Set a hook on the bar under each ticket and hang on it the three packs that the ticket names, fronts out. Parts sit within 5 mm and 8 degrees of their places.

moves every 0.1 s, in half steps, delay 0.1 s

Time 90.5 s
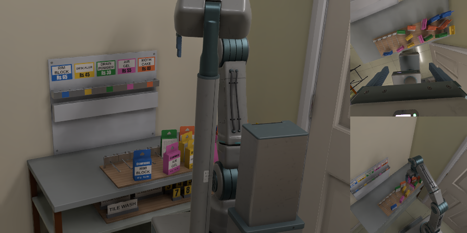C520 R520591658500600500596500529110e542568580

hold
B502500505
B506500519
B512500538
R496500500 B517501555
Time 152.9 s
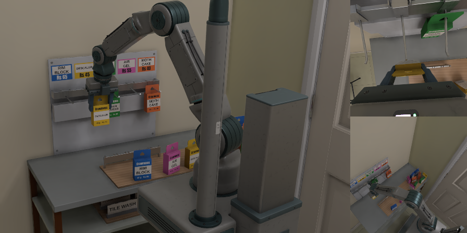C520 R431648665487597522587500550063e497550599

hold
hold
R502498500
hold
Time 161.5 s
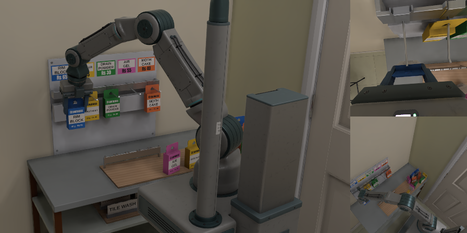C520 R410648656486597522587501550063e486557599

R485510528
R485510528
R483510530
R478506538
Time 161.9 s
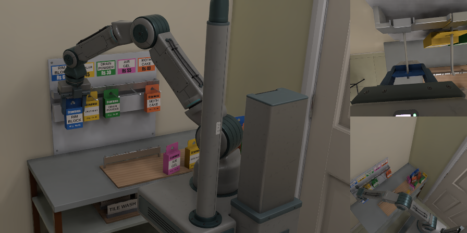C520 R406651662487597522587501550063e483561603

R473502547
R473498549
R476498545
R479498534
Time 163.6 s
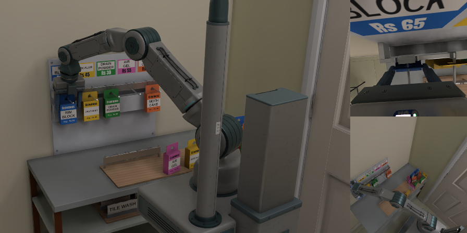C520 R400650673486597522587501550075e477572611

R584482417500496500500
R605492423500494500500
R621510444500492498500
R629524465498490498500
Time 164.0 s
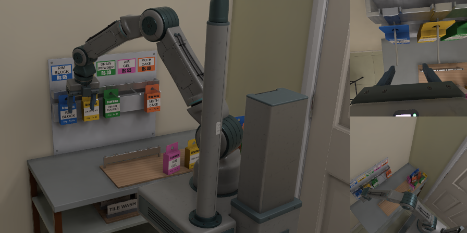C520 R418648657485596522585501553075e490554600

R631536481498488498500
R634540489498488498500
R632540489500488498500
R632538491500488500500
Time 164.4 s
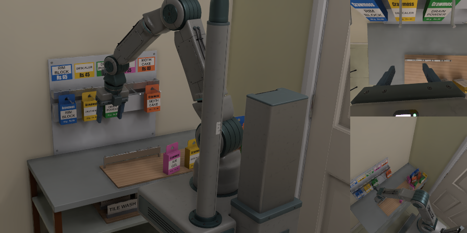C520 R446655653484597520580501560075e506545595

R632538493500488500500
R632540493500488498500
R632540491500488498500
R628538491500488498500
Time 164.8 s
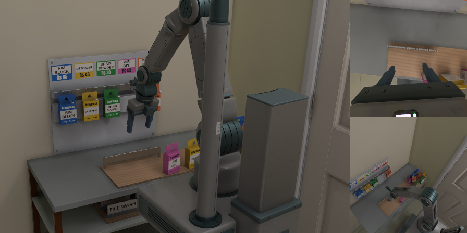C520 R473663652482596519575500566075e519541594

R622534492500490500500
R608532493498490500500
R580524494
R550516497500496498500
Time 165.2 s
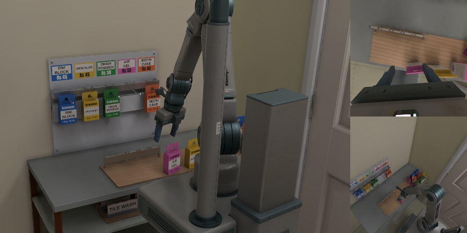C520 R497670650481597518570501572075e530540596

R522508498
R508502499
hold
hold
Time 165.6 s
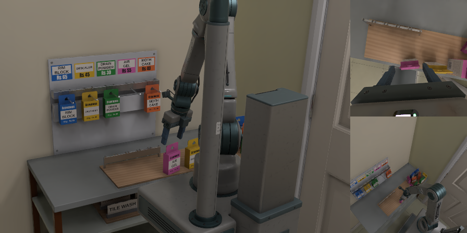C520 R502671650481597518569500572075e533540597

R500518502
R502538504
R504562504
R502574502500500500497
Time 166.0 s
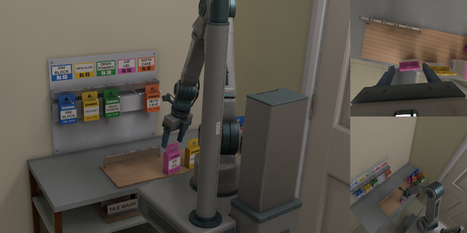C520 R502676651481597518569500572075e533541601

R500564500
R500542500500500500497
R500518500
R500506500502500500497
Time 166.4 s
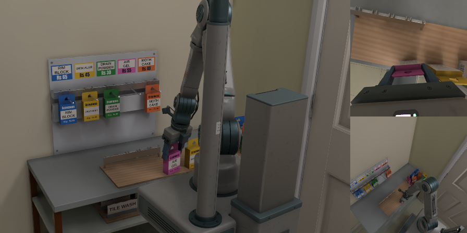C520 R502688651481597517569500572069e532548615

R500500500
R502500498500500500497
hold
R500498500500500500497
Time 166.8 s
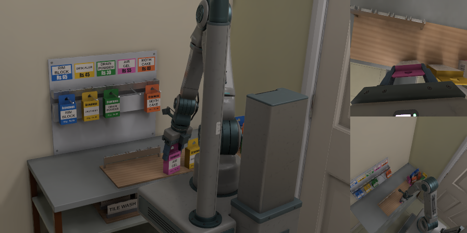C520 R502688650481597518569500572064e532549616

R498486502
R495470507
R480448526500506500500
R462432546500510500500
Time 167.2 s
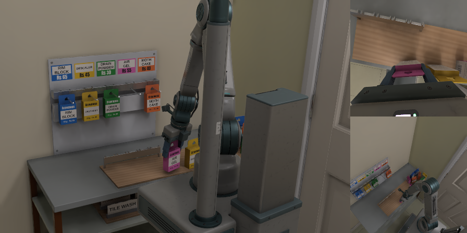C520 R501684651482597518569500572063e532547613

R444426568500514500500
R436426581500516500500
R432426587500518500500
R432426587500518500500
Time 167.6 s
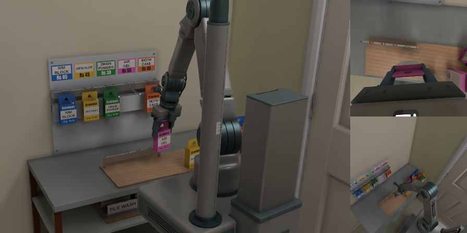C520 R490669666484597520576500564063e524544604

R434428585500516500500
R438432583500516500500
R447442570500514500500
R455452555502512500500
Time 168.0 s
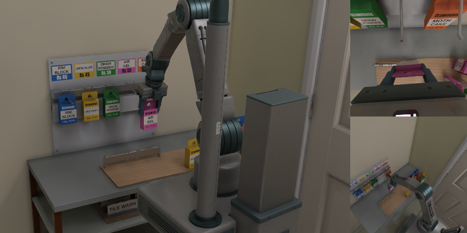C520 R476654683486597521584500555063e516546605

R470468537502508502500
R482482524
R493492513500502500500
hold
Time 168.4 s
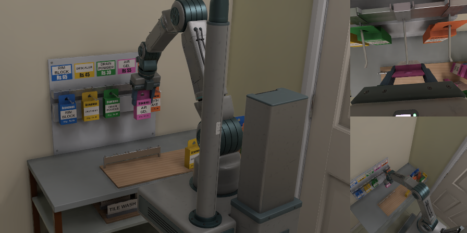C520 R470649690487597522586500551063e512548608

hold
hold
R495504511
R488508521
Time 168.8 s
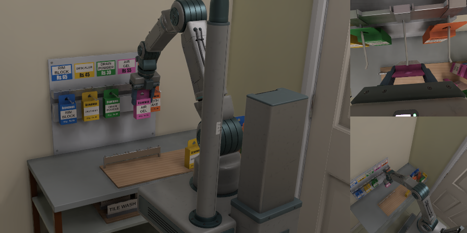C520 R470648690487597522586500550063e512548608

R483512528
R481512532
R479510536
R476506543
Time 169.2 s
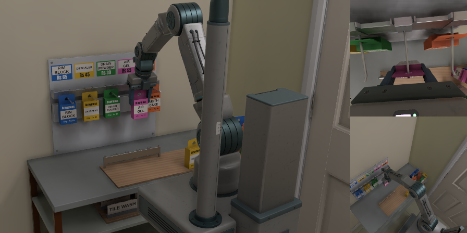C520 R466651696487597522586500550063e509552613

R473502549
R471500553
R473500549
R478500538
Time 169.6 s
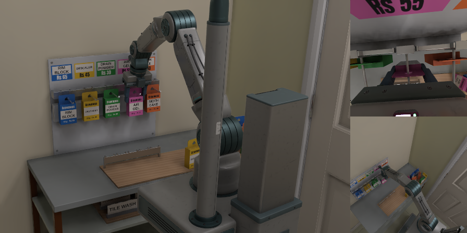C520 R461651707487597522586500550063e505558620

R486500523
R493502515
R497502506
hold
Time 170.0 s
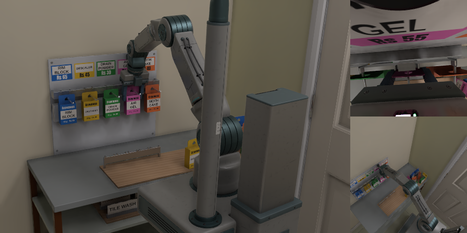C520 R458652711487597522586500550063e503563625

hold
R500500500
R500500500500500500512
hold
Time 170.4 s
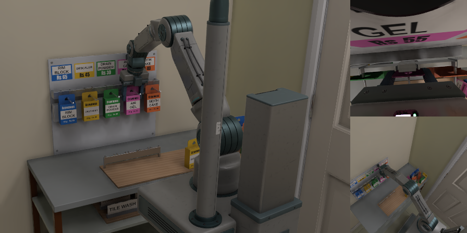C520 R458652711487597522586500550063e503563625

R502498498
R509496487
R517490472
R535484444
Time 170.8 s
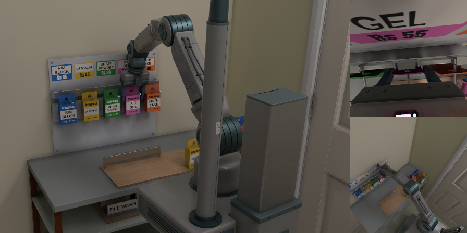C520 R459651710487597522586500550075e503563624

R553480422
R573486406500498500500
R589500405500494500500
R600520414498492500500
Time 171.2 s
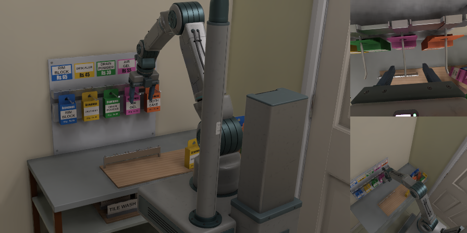C520 R471648694487596523586500551075e511551612

R605536425498492500500
R610548435498492500500
R611554441500490498500
R611556443500488498500
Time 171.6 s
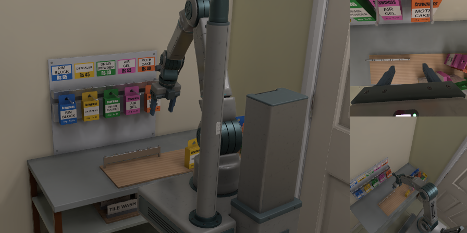C520 R493656679485597522583500556075e523543602

R609556445500490500500
R602552450498490500500
R590546455500492500500
R565534467500494500500
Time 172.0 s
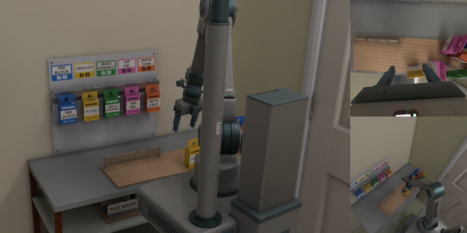C520 R515667668484597520578500562075e533541601

R542522478500496500500
R519510490
hold
hold
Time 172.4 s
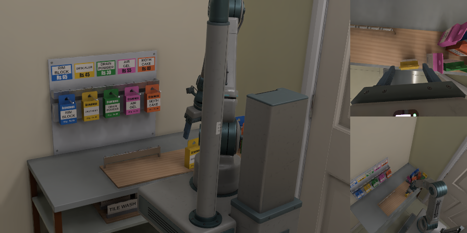C520 R523671664483596520577500564075e539542602

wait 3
R500510500
R502522502
R502544502
R502558500
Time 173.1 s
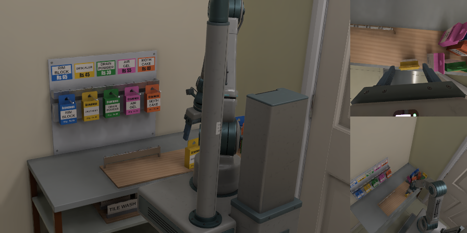C520 R523673664483597520577500564075e540543604

R502562500
R500554500500500498497
R500538500
R500524500500498500497
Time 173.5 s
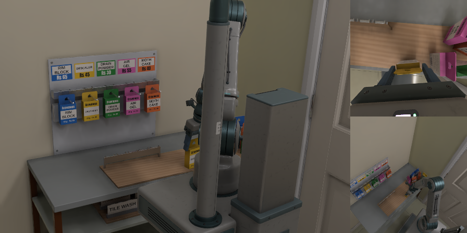C520 R524685664484597520577500564072e543549616

R500510500
R500504500500500500497
hold
R500500500500500500497
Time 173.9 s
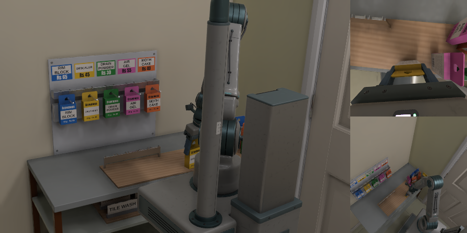C520 R523688664483597520576500565066e545551619

hold
R502500500500500500497
hold
R500496500
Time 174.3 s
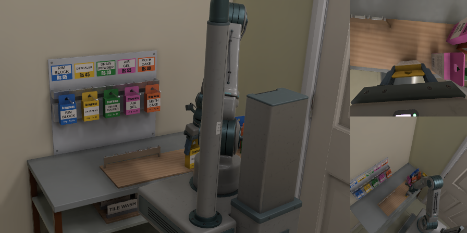C520 R523689664483597520576500565063e545551619

R498486500
R490472501500502500500
R464458502
R434448503500504500500
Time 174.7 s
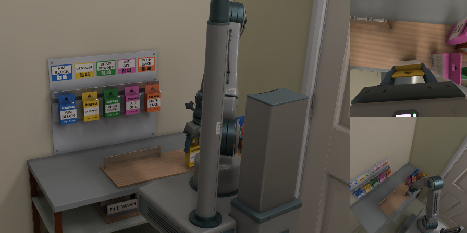C520 R523686664484597520577500564063e543549616

R406448503500504500500
R388452505500506500500
R380454506500506500500
R378456504500506500500
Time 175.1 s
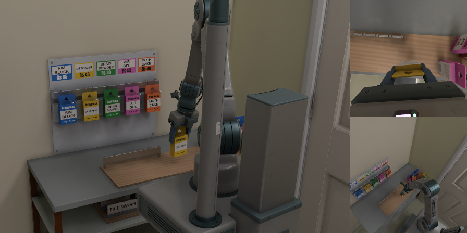C520 R505675665484597520579500562063e528544607

R378456504500506500500
R378456504500506500500
R378456504500506502500
R378456504500508502500
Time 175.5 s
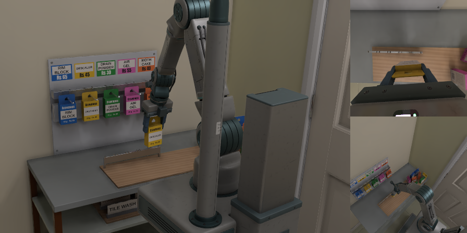C520 R480666666485597521581500558063e513544599

R378456506500508500500
R378456506500506500500
R382458504500506500500
R390460505500506502500
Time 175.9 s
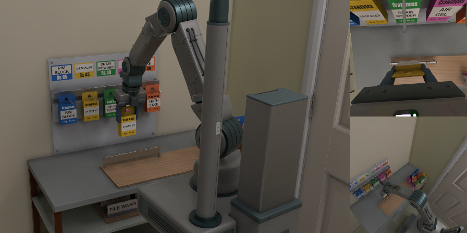C520 R454657666486597521584500554063e502547596

R406466503500504502500
R426472503
R450480503502502500500
R470488501
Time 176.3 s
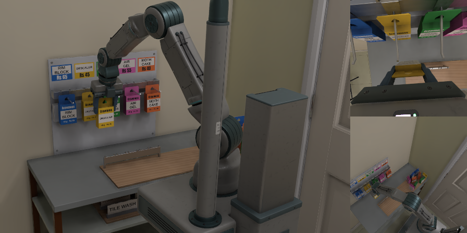C520 R434650667487597522586500551063e493551595

R486494501500502502500
hold
hold
hold
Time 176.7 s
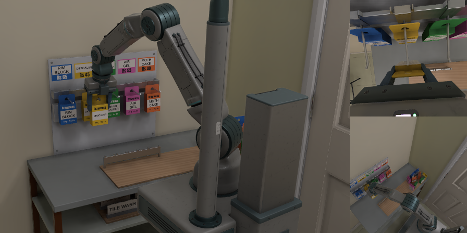C520 R430648667486596522586500550063e491552595

R495504509
R488508519
R483514530500500498500
R483512532
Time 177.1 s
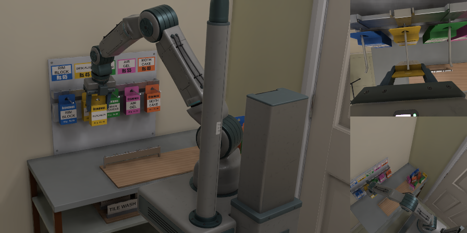C520 R428649670486597522586501550063e489553596

R481510536
R479508536
R477504536
R479502534
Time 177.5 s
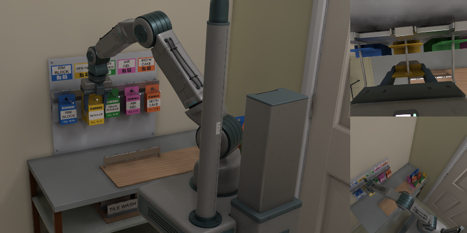C520 R424652677487597522586500550063e485559602

R486502523
R493504515
hold
hold
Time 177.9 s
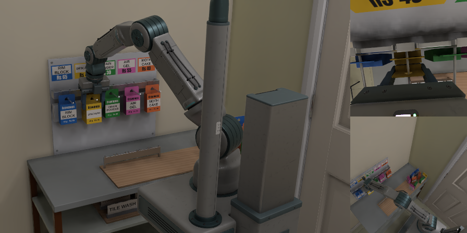C520 R422652681487597522586500550063e483563606

hold
R500500500500500500512
R500500498
R507496489500498500500
R516492474500494500500
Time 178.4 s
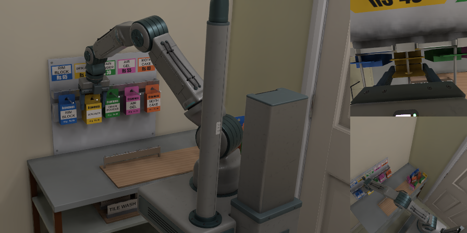C520 R422652681487597522586500550075e482563606

R531484453500486500500
R548480433500480500500
R573480428500470500500
R596486434500460500500
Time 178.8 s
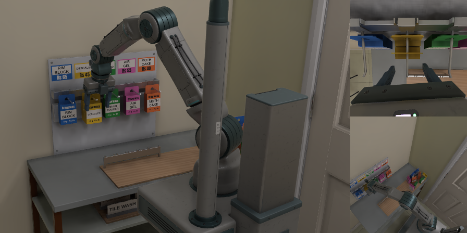C520 R429649670484597521580500560075e489555600

R614500458500454500500
R621512482498450500500
R621524504498450498500
R620528518500450498500
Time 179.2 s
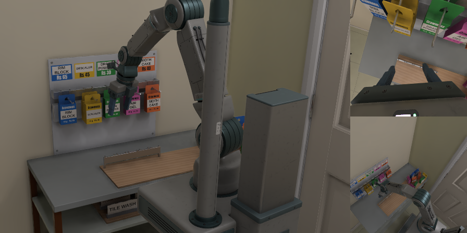C520 R453650663478596515556500583075e508544596

R619530522500450500500
R621530522498450500500
R621530520500450500500
R621530520500450500500e542506534
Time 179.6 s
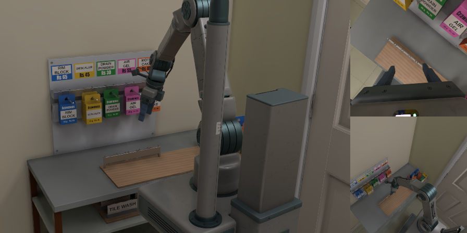C520 R478656668475597506524500597075e521543602

R621528520500450500500
R621530522500448498500
R623530522500448498500
R623530522500450500500
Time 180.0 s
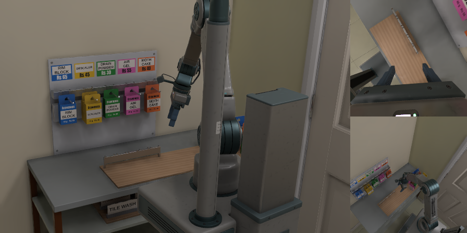C520 R503662673475597497487500599075e530545609

R623530522500450500500
R621528522502452500500
R610526519502456500500
R598522514500460500500
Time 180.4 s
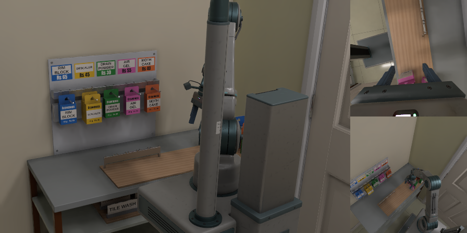C520 R529668677477597488454500589075e541550619

R569516511500470498500
R543512508500482498500
R519506504
hold
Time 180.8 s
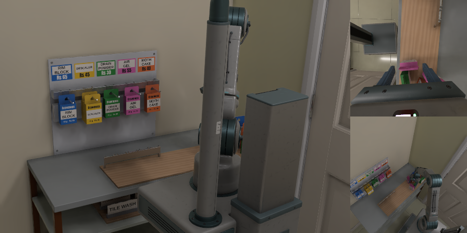C520 R542671680480597484438500579075e548555624

hold
hold
hold
R500516500
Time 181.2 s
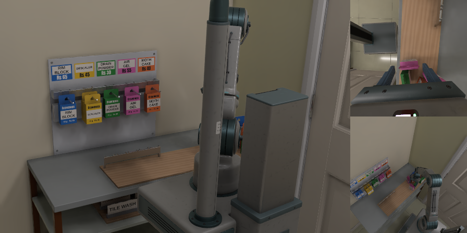C520 R542671680480597484438500579075e548555624

R502538502502500500500
R502564502
R500576502500500500497
R500566500500500500496
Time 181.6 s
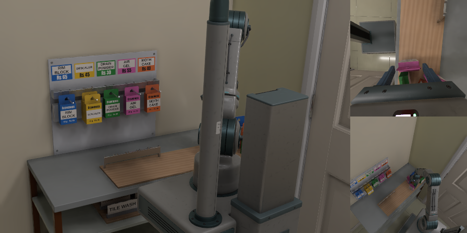C520 R542681680480597485438500579074e549558628

R500544500500500500497
R500520500
R500504500500500500497
R500500500
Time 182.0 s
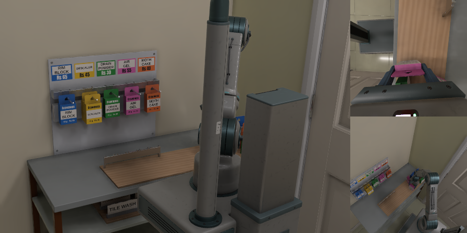C520 R542689680480597484438500579066e550563633

R500500500500500500497
R500500500
R500500500500500500497
hold
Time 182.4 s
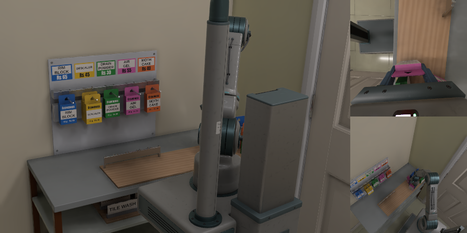C520 R542689680480597484438500579063e550563633

R500498500
R498486500
R492472501500504500500
R468456503500520500500
